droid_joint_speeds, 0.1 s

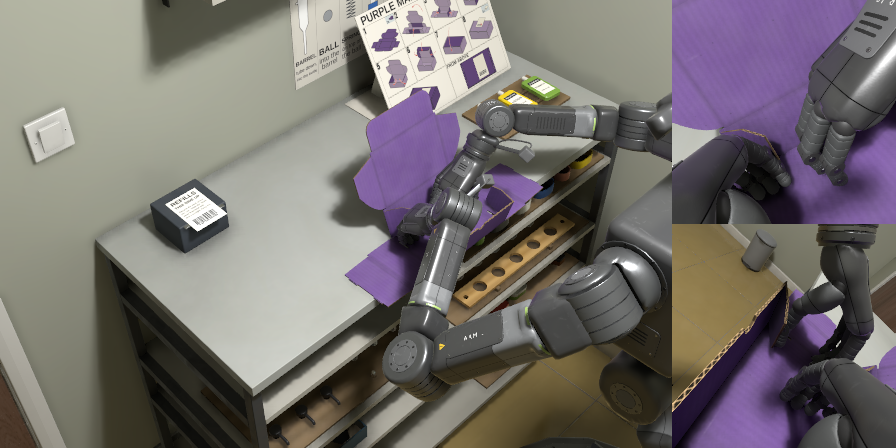R joints 66 26 -68 83 91 -68 -46, 484 -24 917, 3 1 -100, -4 100 1, 73, tips 14 1 124, 21 90 125, 4 89 125, -13 90 122, -27 91 109. L joints 44 31 -52 115 28 -84 64, 469 77 921, 1 -22 -98, -100 -2 0, 47, tips 14 -17 124, 21 -78 125, 4 -79 125, -13 -81 121, -27 -83 109. Torso joints 326. Base. Camera -369 1063 2177, 55 -48 -68, -68 -74 -3

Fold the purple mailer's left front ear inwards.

[0.00, 0.00, 0.00, 0.00, 0.00, 0.00, 0.00, 0.39, 0.000, 0.000, 0.000, 0.000, 0.000, 0.000, 0.000, 0.000, 0.000, 0.000, 0.000, 0.000, 0.000, 0.000, 0.000, -0.01, -0.02, -0.01, 0.04, -0.03, -0.04, 0.03, 0.53, 0.000, 0.000, 0.000, 0.000, 0.000, 0.000, 0.000, 0.000, 0.000, 0.000, 0.000, 0.000, 0.000, 0.000, 0.000, 0.000, 0.000, 0.000, 0.00]
